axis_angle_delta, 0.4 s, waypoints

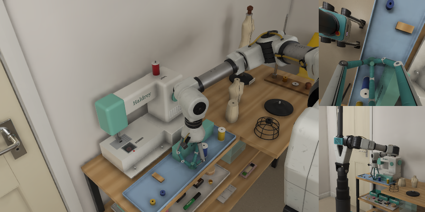R 427 -95 760, 0 0 -100, 97 -24 0, 11, tips 0 -11 199, 10 6 199, -10 6 199. Base. Camera -27 497 1592, 58 -56 -59, -72 -69 -6

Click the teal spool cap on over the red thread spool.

position: 0.0 0.0 1.0; gripper: 0.0; thumb: 0.0 1.1 -0.4; index: -1.8 -1.0 -0.8; middle: 1.7 -0.9 -0.7
base: 0.0 0.0 0.0
